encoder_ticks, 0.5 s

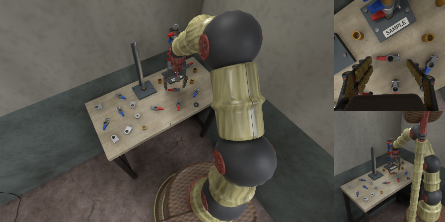R joints 2 15 27 91 -1 41 10, 632 -27 777, 10 -2 -99, -20 -98 0, 91. Torso joints 25. Base. Camera 43 174 1502, 51 -13 -85, -25 -97 0
2074,2221,2357,3081,2037,2512,2159,91,25,0,0,2048

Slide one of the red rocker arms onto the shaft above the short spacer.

2070,2243,2376,3080,2036,2472,2155,90,25,0,0,2048
